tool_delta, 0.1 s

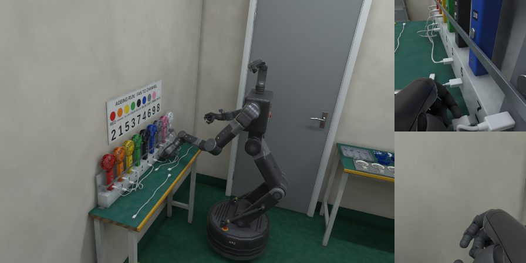R 127 863 2336, -74 67 -10, -42 -34 85, 9, tips 17 30 106, 18 64 108, 7 43 74, -10 41 66, -22 39 59. L -198 996 1884, -58 80 15, 29 4 95, 4, tips 17 -33 107, 18 -59 109, 7 -44 67, -10 -41 60, -22 -40 54. Base. Camera 1023, 3 38 92, 100 -7 0

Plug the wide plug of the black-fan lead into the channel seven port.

R500500500500500500501t500500500i500500500m500500500r500500500l501500500 L501499501500500501496t500497498i501504498m500500500r500500500l501500500
